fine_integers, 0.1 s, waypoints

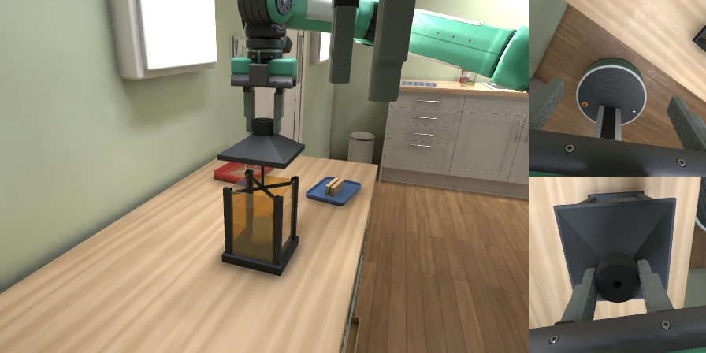R 638 -274 282, 0 0 -100, -95 32 0, 41. L 576 51 403, 0 0 -100, 0 -100 0, 110. Camera 686 373 434, -7 -93 -37, -100 7 1
63844,-27351,28249,-18240,25530,-28,4119,57610,5071,40307,-31404,-7,27,11000

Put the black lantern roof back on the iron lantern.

63925,-27378,25717,-18315,25612,34,3122,57579,5081,40312,-31410,-8,12,11000
